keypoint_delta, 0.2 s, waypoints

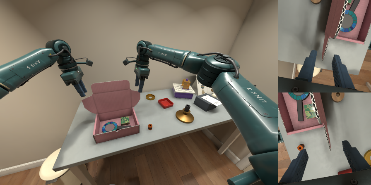R -3 254 480, -14 99 -5, -26 1 96, 66. L -288 249 411, 14 99 4, 27 0 -96, 30. Base. Head -14 31. Camera 479, 0 52 86, 100 0 0

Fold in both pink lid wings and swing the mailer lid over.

R499503508499500501498499501 L500500500
